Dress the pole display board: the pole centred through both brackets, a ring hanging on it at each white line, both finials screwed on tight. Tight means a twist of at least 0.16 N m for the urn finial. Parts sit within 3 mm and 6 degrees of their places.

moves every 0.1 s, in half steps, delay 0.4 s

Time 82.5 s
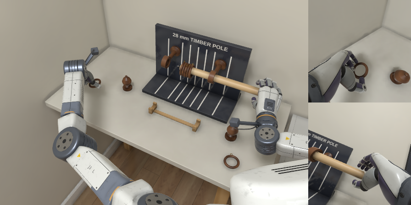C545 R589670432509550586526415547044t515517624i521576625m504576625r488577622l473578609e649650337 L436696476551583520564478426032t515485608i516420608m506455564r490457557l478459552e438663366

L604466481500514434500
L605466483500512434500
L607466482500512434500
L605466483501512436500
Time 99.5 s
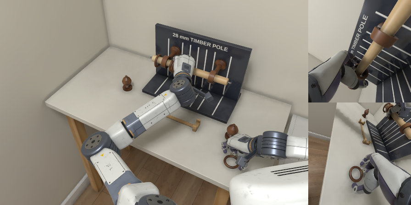C545 R566710388500600500449500586043t515507620i515587620m506544574r490540566l478539560e653643334 L524671469480566573464564432042t515492625i515414626m506457574r490460566l479461560e456677375

hold
hold
L498498501t500496500i500504500
L497500502500502500500
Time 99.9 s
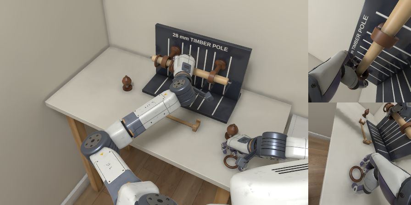C545 R566711388500600500449500586043t515507620i515587620m506544574r490540566l478539560e653643334 L524671469480566573464564432042t515492625i515414626m506457574r490460566l479461560e456677375

Li500504500
Lt500497500i500505500
Lt500497500
hold
L500498500t500499500i500502500m500500499r500500499l500500499
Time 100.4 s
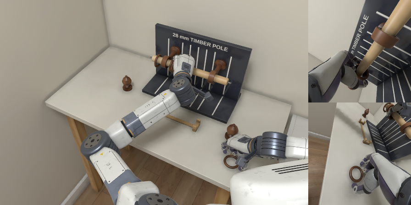C545 R566711388500600500449500586043t515507620i515587620m506544574r490540566l478539560e653643334 L524671469481566573464564433037t515489625i515418626m506457574r490460566l479461560e455677375

Lm500500498r500500498l500500498
hold
Lt500498500m500500498r500499498
hold
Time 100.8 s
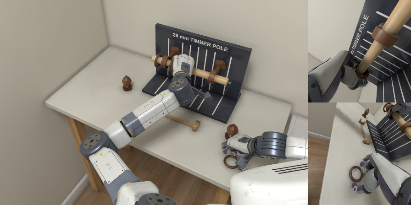C545 R566711388500600500449500586043t515507620i515587620m506544574r490540566l478539560e653643334 L524671469481566573463564433035t515488625i515420626m506457574r490460566l479461560e455677375

R500506500t500504493i500495492 L505500497l501499499
R500514500t500505492 L514498492
R500520500t500504492i500496492 L530498484
R500518500t500505493i500497493 L549498473500502500500
R500514500t500506500i500494499m500500499l501500499 L565498464
